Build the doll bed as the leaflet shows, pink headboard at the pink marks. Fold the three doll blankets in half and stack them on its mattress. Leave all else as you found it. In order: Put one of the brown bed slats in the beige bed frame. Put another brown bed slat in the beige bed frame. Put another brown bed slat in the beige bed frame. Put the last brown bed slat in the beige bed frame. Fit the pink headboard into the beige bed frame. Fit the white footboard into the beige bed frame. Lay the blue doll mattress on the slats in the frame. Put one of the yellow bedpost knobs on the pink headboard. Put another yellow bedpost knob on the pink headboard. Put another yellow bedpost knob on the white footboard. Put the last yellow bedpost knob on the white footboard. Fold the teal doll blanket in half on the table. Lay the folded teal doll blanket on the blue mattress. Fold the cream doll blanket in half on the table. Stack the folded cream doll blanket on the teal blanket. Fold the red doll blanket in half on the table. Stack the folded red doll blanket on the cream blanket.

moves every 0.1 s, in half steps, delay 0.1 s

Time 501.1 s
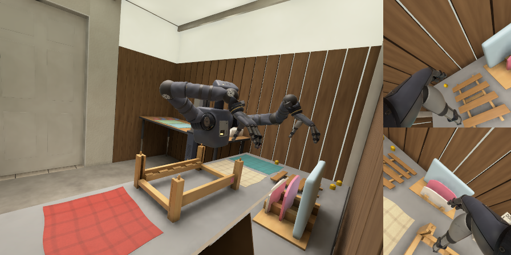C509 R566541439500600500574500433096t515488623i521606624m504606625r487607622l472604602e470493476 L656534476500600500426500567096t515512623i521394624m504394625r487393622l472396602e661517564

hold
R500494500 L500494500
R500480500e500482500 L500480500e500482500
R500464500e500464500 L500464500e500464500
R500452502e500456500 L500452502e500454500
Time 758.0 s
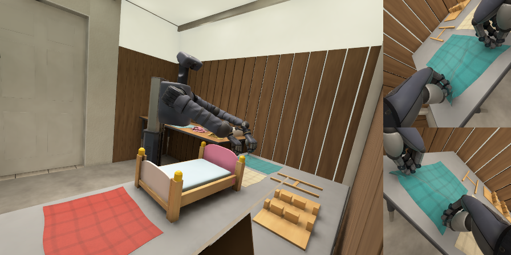C509 R592590553500600500582500443003t513539625i523555624m504559625r487555621l472557609e548538490 L628590582500600500458500591000t516448621i522440625m505451623r487448622l472446609e563523655

R510494483t501474499i500525500m500520500r500524500l499522501 L511494487500498500500t497560503i502460500m499450504r499455501l499456495
R516492478500498500500t501473499i499527500m500522500r500526500l498526499 L514492482t499555499i500465497m500457498r501465498l502465492
R517492474t501473499i498528500m500523501r501519501l499525496 L518492478i499480495l503483494
R519490470500498500500t501476498i498524499m500526500r500525500l501519494 L519490474500498500500t501512497r501488497l502492496
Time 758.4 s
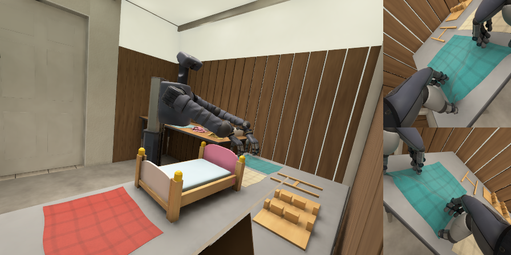C509 R595588550500600500583500444063t514507625i523586625m504583626r487586622l470587610e549537486 L631588578500600500457500590093t514507625i523399626m504399627r487402624l471401606e565523652

R520490467500498500500i498514499m500519499l502512494e503484471 L521490473m500497499e519492476
R521492469500498500500r500511499l501508496 L521492473500498500500t501500500i499498499
R521494469i500501500 L521494473
R521494469500498500500m500501500 L521498475500498498500i500497499
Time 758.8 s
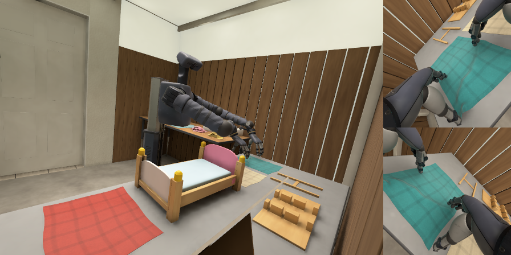C509 R599587543500600500583500445096t515488623i521605624m504606625r487606622l472602604e549535481 L635586573499600500456500590096t515512623i521398625m504394626r487393622l472397603e569522646

R523498469 L521500475
R523500471 L521502473
R525504471 L523504473
R525506471 L523506475
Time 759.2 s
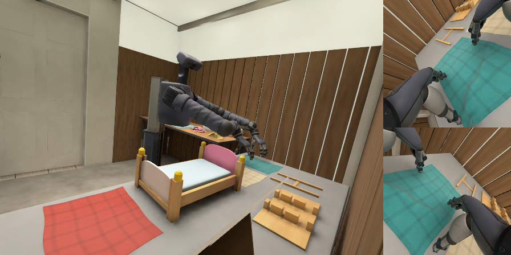C509 R604586536500600500584500446096t515488623i521605624m504607625r488607622l472604603e548534476 L640587567500600499455501589096t515512623i521396625m504393626r487393622l472397603e572523639

R525508471 L521508475
R523510473 L521510475
R520508478 L518510480
R516506482e499492490 L514508484
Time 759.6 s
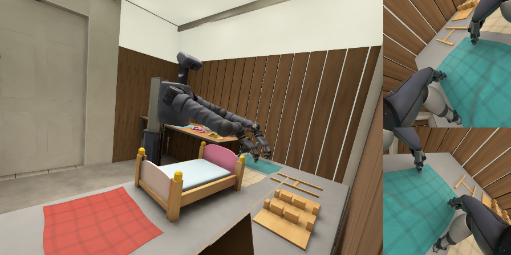C509 R609588530500600500584500445096t515488623i521605624m504607625r488607622l472604603e548534474 L645588562500600499455501589096t515512623i521396625m504393626r487393622l472397603e575525631

R513504486 L511504489
R507504491500500500500 L507502491
hold
hold
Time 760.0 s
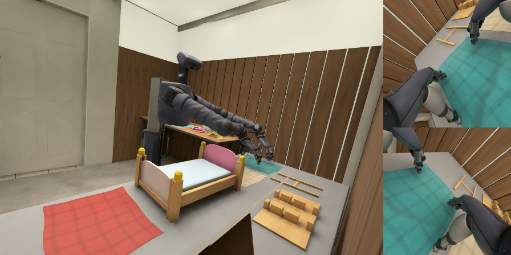C509 R612589528500600500584500446096t515488623i521605624m504607625r488607622l472604603e548533473 L647589560500600500455501589096t515512623i521396625m504393626r487393622l472397603e576526628

hold
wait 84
R500502500 L500502500
R502506502 L498506500
R502512504 L496510498
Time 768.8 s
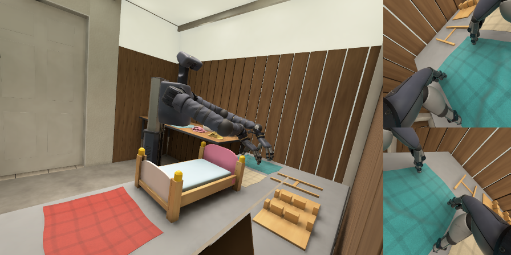C509 R612590528500600500584500446096t515488623i521605624m504607625r488607622l472604603e548533473 L647590559500600499455501589096t515512623i521396625m504393626r487393622l472397603e576526628

R502514504 L496514498500498500500
R503516506 L496516498
R503518506500498500500 L496518498
R500518504 L498516500
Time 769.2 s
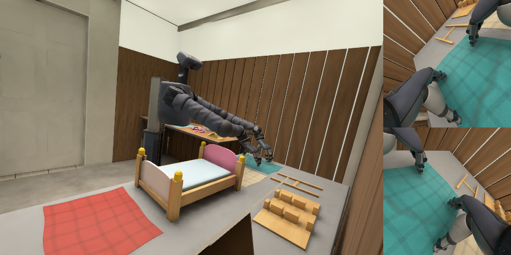C509 R612593529500600500584500446096t515488623i521605624m504607625r488607622l472604603e547535475 L646593559500600499454501589096t515512623i521396625m504393626r487393622l472397603e575528628

R500516500 L500512500
R500510500 L500508500
R500506500 L500506500
hold
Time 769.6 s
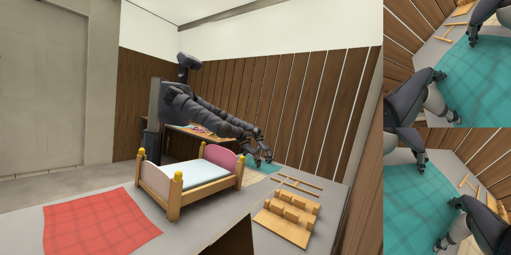C509 R612596529500600500584500446096t515488623i521605624m504607625r488607622l472604603e547536475 L646595559500600499454501589096t515512623i521396625m504393626r487393622l472397603e575529627

hold
hold
L500502500
hold
Rm500499501 L500504500
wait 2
Lm500501500
Rm501499500
hold
Rt500513501i500487501m500491500r500492500l500493503 Lt500487502i500509501m500509500r500509500l500507504
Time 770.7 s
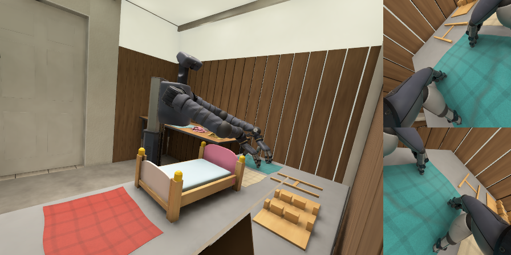C509 R612596529500600499584499446096t515488623i521605624m504607625r488607622l472604603e547536475 L646596559501600499454501589096t515512623i521396625m504393625r487393622l472397603e575529627

Rt500517501i500484501m500488500r500488500l500490505 Lt500483501i500512500m500512500r500512500l501510505
Rt500515501i500487500m500487500r500489500l500490505 Li500512500m500513500r500511500l501510505
Rt500514500i500488500m500487500r500489500l500488503 Lt500487500i500511499m500513500r500512500l500511503
Rt500508500i500494500m500487500r500488500l500489501 Lt500487500i500512500m500513500r500512500l500511502
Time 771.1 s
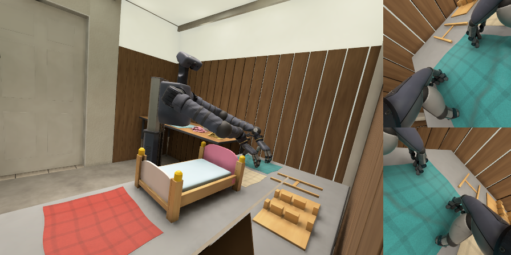C509 R612596529500600500584500446074t515503624i521588625m504596625r488593622l472590609e547536475 L646596559501600499454501589075t515498624i521410625m504405625r487407622l473410609e575529627

Rt500507500i500494500m500487500r500488500l500494500 Lt500491500i500506500m500512500r500512500l500506500
Rt500506500i500496500m500488500r500495500l500498500 Lt500492500i500505500m500506500r500505500l500503500
Rt500506500m500495500r500497500 Lt500494500m500505500r500503500
Rm500495500 Lm500505500
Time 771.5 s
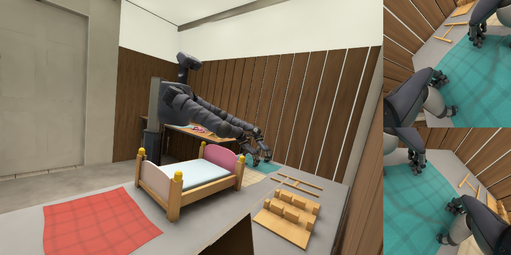C509 R612595529500600500584500446059t514509624i521581625m504586625r488582622l472583609e547536475 L646595559501600499454501589061t515491624i521418625m504414625r487418622l472417609e575529627

Rm500495500
Rr500499500 Lm500505500r500501500
Lt501484499i500508500m500504500r500504500l500503500
Rt501515499i500492500r500496500l500497500 Lt502469495i500516498m500508499
Rt502529495i499485498m500493499 Lt503465492i499518497m500510498r500504500l500504500
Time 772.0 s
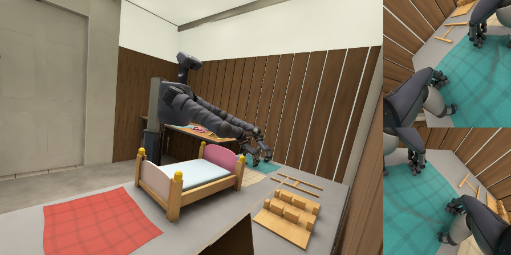C509 R612595529500600500584500446053t515513624i521579625m504584625r488580622l472582610e547536475 L646595559501600499454501589041t515477623i521427625m504418625r487421622l472420609e575529627

Rt503533493i499483497m500490499r500496500l500496500 Lt502479495m500510499r500507500l500507500
Rt502518496m500490499r500494500l500494500 Lt500498500i500505500m500509500r500510500l500509500
Rt500501501i500496500m500491500r500491500l500492500 Lt498530507i501482503m500496502r500495500l500494500
Rt499492504i500500502m500493500r500491500l500491500 Lt498529506l500491500
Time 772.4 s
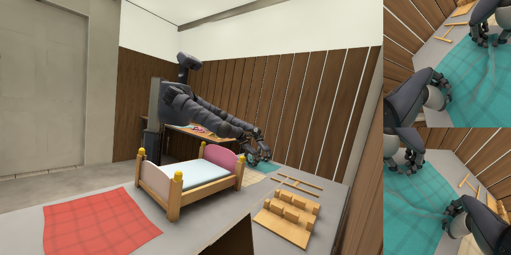C509 R613596529500600500584500446014t517541619i520563623m505577625r488573622l472574610e547536475 L646596559501600499454501589021t516465621i521434624m504425625r487428622l472426610e575529627

Rt499491503i501502501r500493500 Lm500493501
Rt499493502i501501501r500495500l500495500 Lt500512500i500493500m500494500
R502500500500500500500m499496500 L502502500500500500500t500510500i500498500m500495501
Rr500498500 Lt500510500
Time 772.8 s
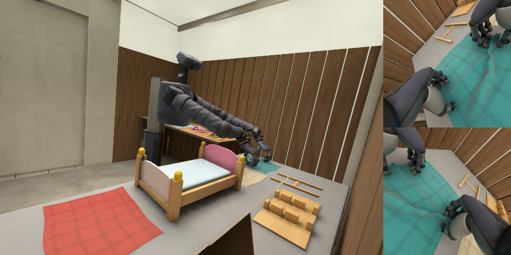C509 R613596529500600500584499446022t516532623i521564625m504573625r488565622l472567610e547536475 L646595559501600499454501589051t515484624i521419625m504419625r487419622l472418610e575529627

Lt500508500
Rm500498500r500499500l500499500 L500502500i500501500m499498500
R500502500i500499500
Rr500499500l501498500 Lt500500501
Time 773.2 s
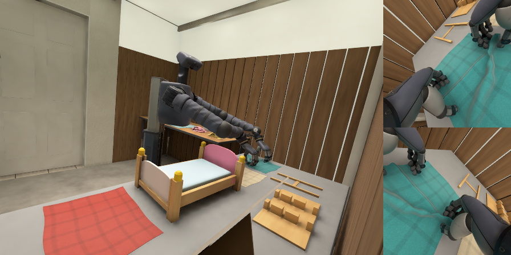C509 R613596529500600500584499446021t516531623i521564625m504570625r488564622l472566610e547536475 L646595559501600499454501589057t515491624i521420625m504418625r487419622l472418610e575529627

Rt500498501i499500500
R500500500502500504500 Lt500499501m500499501
R502500500505500507500t500497501 Lt500498500m500501500
R504498498510500515500r500499500 Lt500497500m500502500
R506496497512500521500i501500500 L500504500502500502500
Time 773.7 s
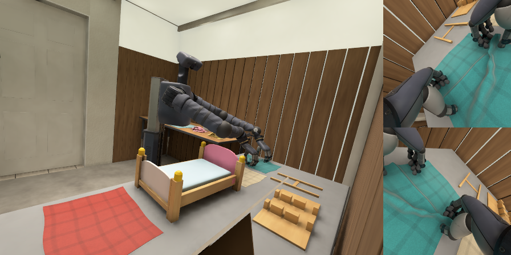C509 R613595529496600502584504446023t515529624i520564625m504570625r488563622l473564610e547535475 L646595559501600499454501589057t515490625i521420625m504418626r487419622l472418610e575529627

R506496497515500522500t500492501i501508501m500502501r500510500l500509500 Lt500496500m500502500
R504498498514500520500t500485500i500516500m500511500r500514500l499517500 Lm500503500
R504498498510500515500i500515500m500513500l500516499
R504500498505500511500i500513500m501513500r500510500l500510499 Lm501503500
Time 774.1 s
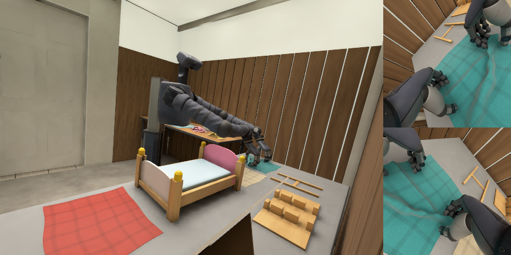C509 R613594529481597512582523448040t515519624i521572625m504575625r488573622l472577610e548534476 L646595559500600500454500589054t515487625i521420625m503418625r487419622l472418610e575528627

R504502498503500508500i500510500m501510500 L500506500
R504504496502500502500i500509500l500501500 Lm501503499
Ri500508501m500506501 Lm500503499
Ri501507501 Lt500499499
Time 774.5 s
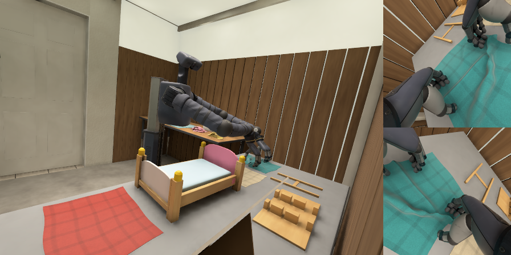C509 R613593529477596515581527449052t515514624i521579625m505583624r488581622l472583609e548534476 L646595559500600500454500589053t515487625i521420625m504420625r487419622l472418610e575529626

Rt500503501i501504501r500498500l500497500 Lt500499499i500502500m500503500r500502500
Rt500511500i500492500m500492501r500490500l500489500 Lt500491500i500510500m500509501r500510500l500509500
Rt500512500i500489500m500489501r500488500l500487500 Lt500488500i500512500m500511501r500512500l500511500
Rt500511500i500488500m500489501r500488500l500488500 Lt500489500i500512500m500512500r500512500l500510500
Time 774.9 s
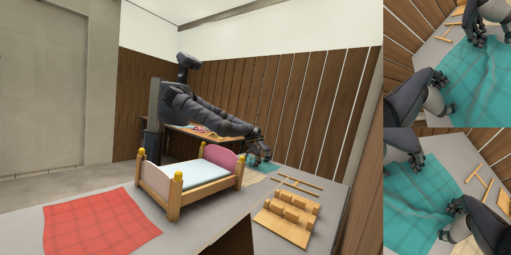C509 R613593529478596515581527448043t515520624i521576625m504580625r488575622l472576609e548534476 L646595559500600500454500589044t515482624i521423626m504425625r487425622l472423610e575529626

Rt500510500i500488500m500488500r500489500l500490500 Lt500490500i500513500m500500499r500511500l500511500
Rt500508500i500495500m500488500r500494500l500495500 L499506506502500502500t500491500i500505500m500498499r500506500l500505500
R498502502t500503500i500494500m500489500r500495499l500496500 Lt500497500i500504500r500505500l501506500
Rt500503500m499494500 Lt500497500i500502499
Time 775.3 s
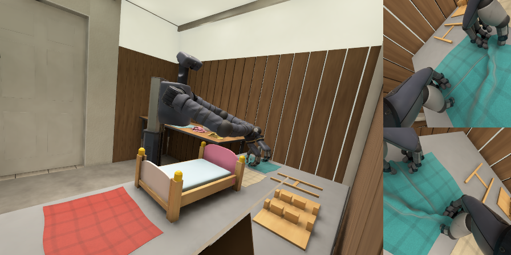C509 R613594529477596515581527448018t515531624i521564625m504565626r488563622l472564609e548534476 L646595558500600500454500589025t515470624i521432626m504427625r487437622l472434610e575528626

Rt500504499i500496499m500499499r500495500l500495500 Lt501492498i499510498m500503500r500499500l500501500
Rt499500500i500499500m500499500r500497500l500497500 Lt503476491i499518494m500508498
Rt499500500r500501500l500501500 Lt505464482i499526491m500512497r500499500
Rt500501500r500498500l501498500 Lt504469482i499521491m500511496r500501500l500501500
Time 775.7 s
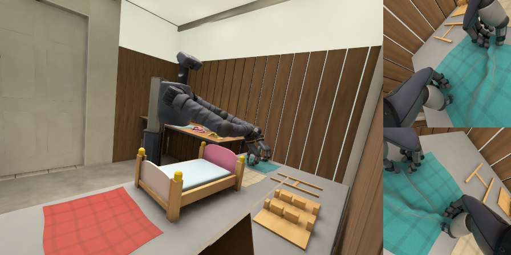C509 R613594529477596515581527448012t515533624i521560625m504561625r488558622l472560609e548534476 L646596559500600500454500589005t516456620i521443623m504431624r487437622l472435610e575529626

Rt501508498i500496499m500498499r500496500l501496500 Lt503474485m500508498r500502500l500502500
Rt501510497i500494498m500497498 Lt503476486i499519492r500503500l500503500
Rt500506499i500496499m500498499r500497500 Lt504478488i501519493m500501501r500503500l500503500
Rt500499500i500499500 Lt503483491i500517494r500503500l500503500
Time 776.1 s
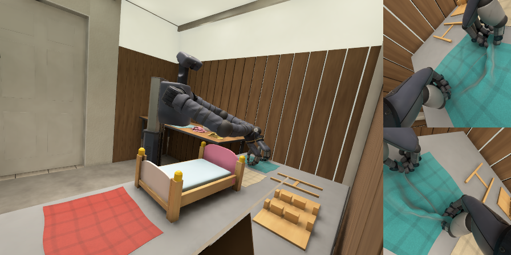C509 R613594529477596515581527448002t516540622i521556624m504558624r488555621l473557609e548534476 L646596559500600500454499589000t516453619i522442624m504440622r487440622l472438610e575529626

Rt500497501i500501501m500501501 Lt502489495i497514496m500499501r500503500l500503500
Rr500499500l500499500 Lt501494498i496511497m500499501
Lt502497500i498509498m500498501l501502500
Lt502500501i499507498m500498501r500502500
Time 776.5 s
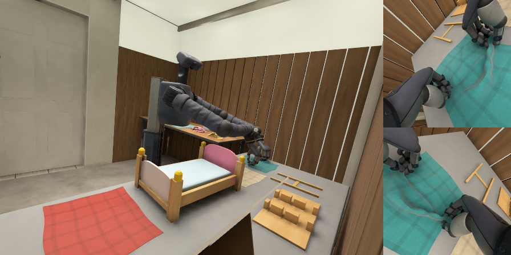C509 R613594529477596515581527448005t516538623i521557625m504559625r488554622l473556609e548534476 L646595559500600500454500589000t514453620i521443625m504439623r487443622l472441610e575528626

Rt499499501r500499500l500499500 Lt502502501i500506498m500498501l500502500
Lt502503502i500505499
Rm500499500 Lt502504502i499504499m500498501
Rr500499500l500499500 Lt501504502i499503500
Ri500499500 Li499502499r500501500
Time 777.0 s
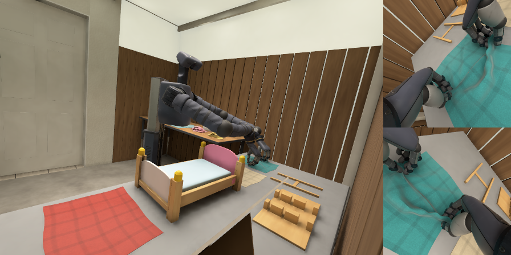C509 R613594529477596515581527448006t515537624i521557625m504558625r488553622l473555609e548534476 L646595559500600500454500589004t515459623i521445626m504436625r487445622l472443610e575528626

hold
Rm500499500l500499500 Ll500501500
Lt500501500
Rt500501500r500499500 Li500501500
L502504500506500501500
L502504500511500505500
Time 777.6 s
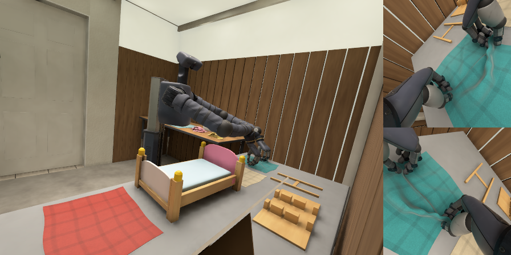C509 R613594529477596515581527448005t515537624i521556625m504557625r488552622l473554609e548534476 L646595559499600502454498589006t515461624i521445625m504436625r487446622l472444610e576528626

Ri500499500 L502504500511500505500
L502504500511500505500t500501501
Rl500499500
Rm500499500
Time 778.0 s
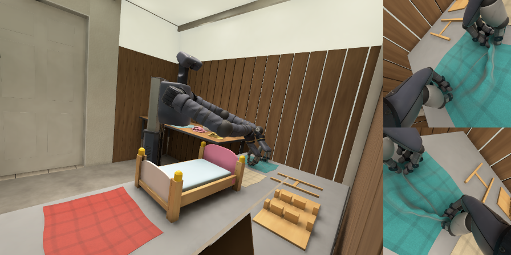C509 R613594529477596515581527448004t515537624i521556625m504557625r488551622l473553609e548534476 L646595558496600508454491589006t515462624i521445625m504436625r487446622l472444610e577527622

Lt500505500i500494500m500504501r500494500l500495500
Rr500499500 Li500493500l500494499
Rt500501500 Li500492500m500505501l500494500
Li500498500
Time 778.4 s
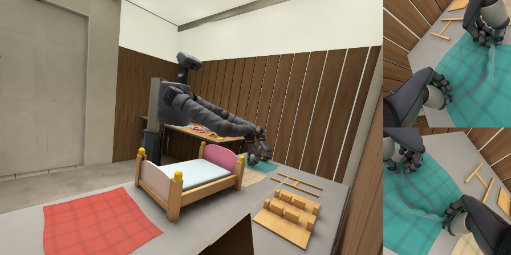C509 R613594529477596515581527448003t515537624i521556625m504556625r488551622l472553609e548534476 L646595558497600508454491589013t514466624i521439625m504438626r487440622l472439609e577526622

L500506504m500504499
Ri500499500 Lt500506500m500504499
Lt498521500i500501500
hold
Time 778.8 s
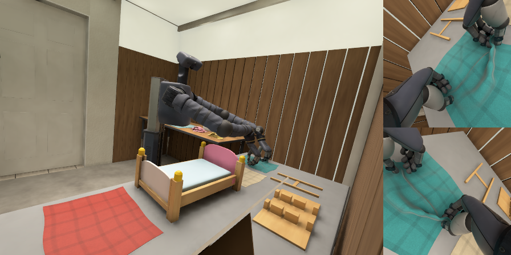C509 R613594529477596515581527448003t515538624i521555625m504556625r488550622l472553609e548534476 L646595558496600508454491589019t514474625i521439625m504442625r487440622l472437610e577527622

Rm500499500l500499500
hold
hold
Rt500501500r500499500
hold
